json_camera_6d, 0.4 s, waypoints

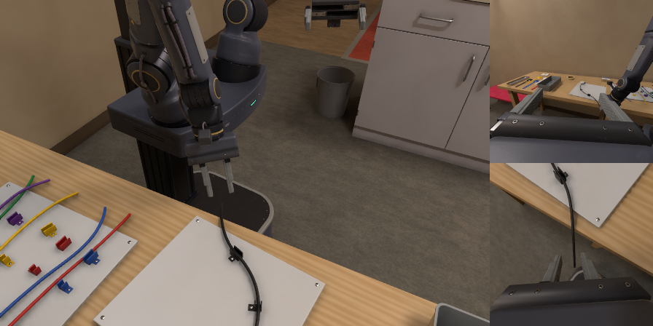R -56 58 867, 16 94 31, -98 19 -6, 36. L 206 -320 881, -17 69 -70, -98 -5 18, 110. Camera 1429, 1 -76 -65
{"right": {"position": [-0.056, 0.058, 0.867], "rotation": [0.112, 0.295, -0.949, -0.980, 0.188, -0.057], "gripper": 0.036}, "left": {"position": [0.206, -0.320, 0.881], "rotation": [-0.094, -0.719, -0.688, -0.982, -0.048, 0.185], "gripper": 0.110}}

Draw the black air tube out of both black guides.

{"right": {"position": [-0.050, 0.099, 0.916], "rotation": [0.073, 0.364, -0.928, -0.988, 0.156, -0.017], "gripper": 0.036}, "left": {"position": [0.205, -0.320, 0.880], "rotation": [-0.095, -0.720, -0.687, -0.981, -0.048, 0.186], "gripper": 0.110}}
